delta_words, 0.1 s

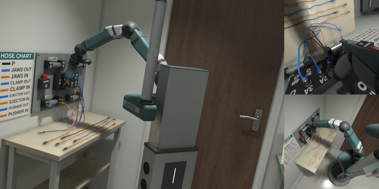R -443 306 1853, -30 61 73, -25 69 -68, 0, tips 18 34 106, 19 57 108, 6 37 72. Base. Camera 602, 3 18 98, 99 -15 0

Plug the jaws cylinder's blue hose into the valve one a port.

R left 1 down 1 away 2 tipaway 0t501514492i502485491m500501499 B500500500
